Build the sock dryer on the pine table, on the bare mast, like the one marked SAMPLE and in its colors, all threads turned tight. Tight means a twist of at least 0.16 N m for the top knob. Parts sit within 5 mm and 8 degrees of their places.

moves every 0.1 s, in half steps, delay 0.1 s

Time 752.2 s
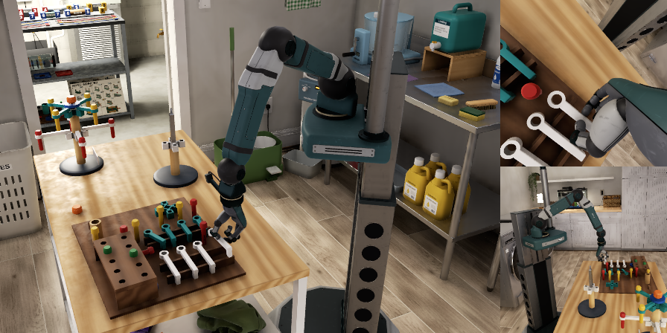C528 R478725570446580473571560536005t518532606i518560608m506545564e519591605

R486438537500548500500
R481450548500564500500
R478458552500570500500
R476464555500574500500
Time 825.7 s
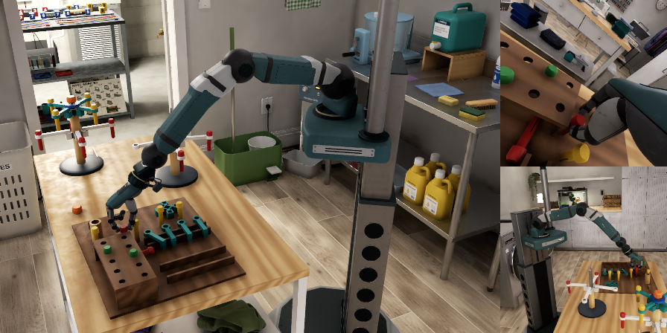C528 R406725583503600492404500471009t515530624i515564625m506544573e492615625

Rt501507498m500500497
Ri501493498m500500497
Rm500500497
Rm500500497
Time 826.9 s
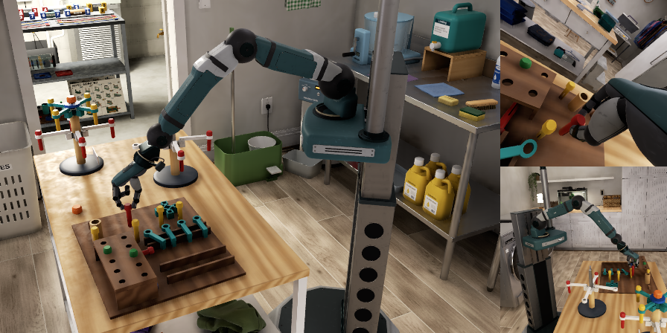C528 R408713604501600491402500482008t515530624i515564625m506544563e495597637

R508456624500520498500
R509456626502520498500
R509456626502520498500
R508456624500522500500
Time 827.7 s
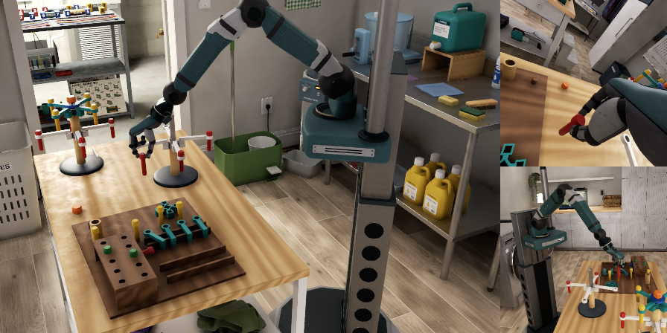C528 R412695655499600491401500513009t515530624i515564625m506545563e505579660

R510456624502522500500
R508456624500522500500
R508456624500522500500
R510456626500522498500
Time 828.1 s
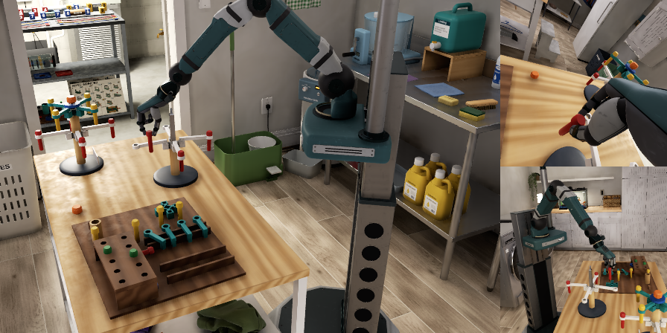C528 R414685680498600491404500529009t515530624i515564625m506545563e510575669

R510456626502522500500
R510458626502520500500
R510462624502520500500
R510470622500520500500
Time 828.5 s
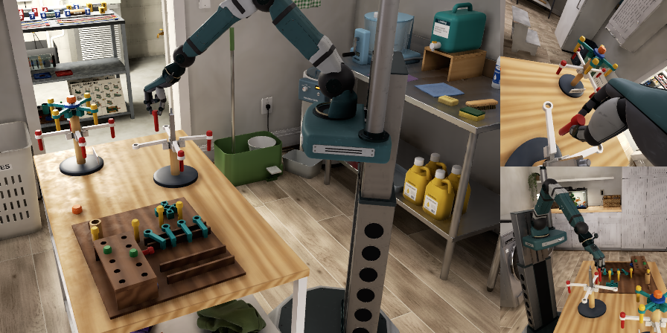C528 R416676705497600492410501543009t515530624i515564625m506545563e514574677

R511486620500520500500
R512514608500518500500
R509540590500514500500
R505554558
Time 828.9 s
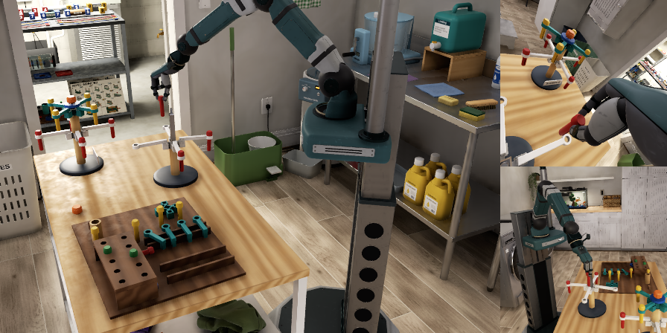C528 R418676728496600492417501555009t515530624i515564625m506545563e512579686

R503552530502504500500
R504534510
R503512504
hold
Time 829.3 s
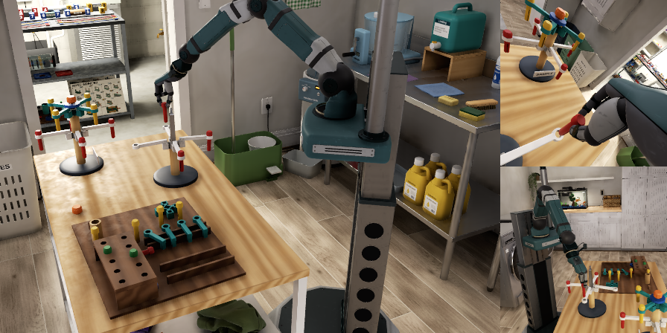C528 R418685733496600492418501557009t515530624i515564625m506545563e510583689

hold
R500512498502500502500
R500524498503498504500
R500534498
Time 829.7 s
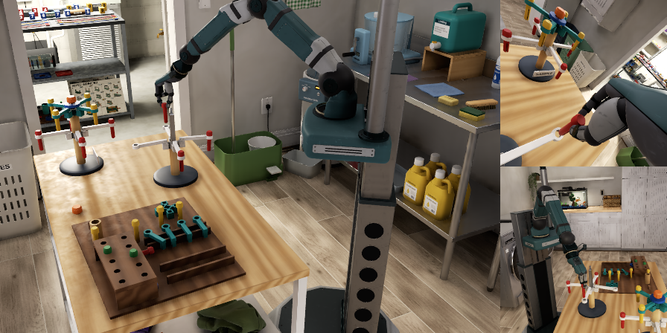C528 R418686734495600493418500557009t515530624i515564625m506545563e509583689

R500538500
R500548500
R500556500
R502558500
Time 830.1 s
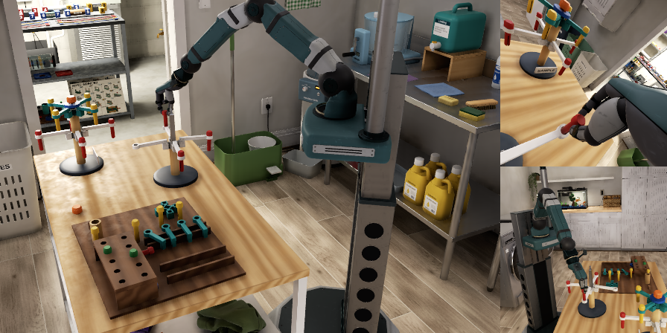C528 R418695733495600494418499557009t515530624i515564625m506545563e506588691

R502552500
R502532500
hold
hold
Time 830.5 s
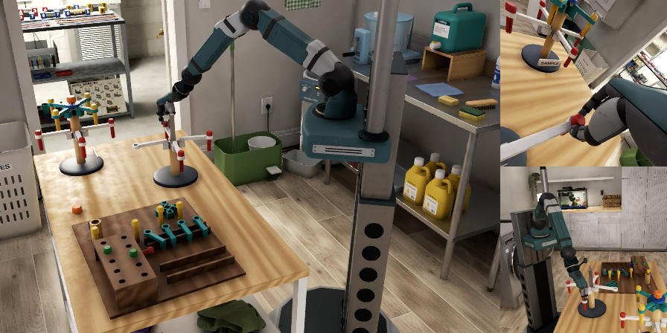C528 R418704733495600494418499557009t515530624i515564625m506545563e504592692

hold
hold
Rt501505499i500495499
Rt500502500i500498500
Rt500499500i500501500
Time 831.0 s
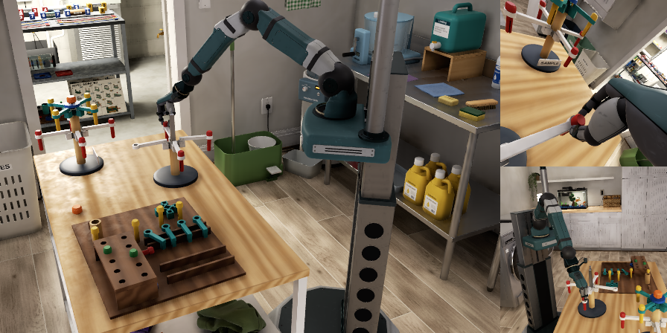C528 R418704733495600494418499557009t515530624i515564625m506545563e504592692

Rt500497500i500503500
Rt500495500i500505500
Rt500493500i500507500m500498503
Ri500505500m500498507
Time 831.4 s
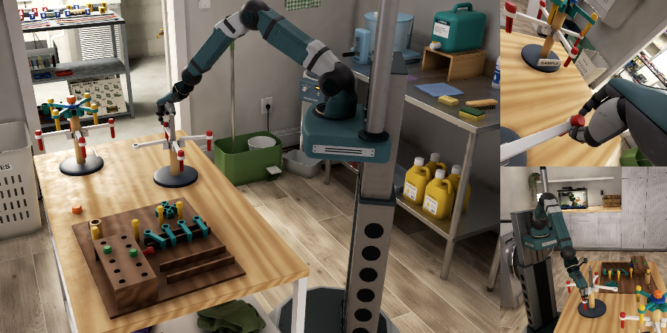C528 R418704733495600494418499557015t515526624i515568625m506545563e504592692

Rm500499509
hold
Rm500501504
hold
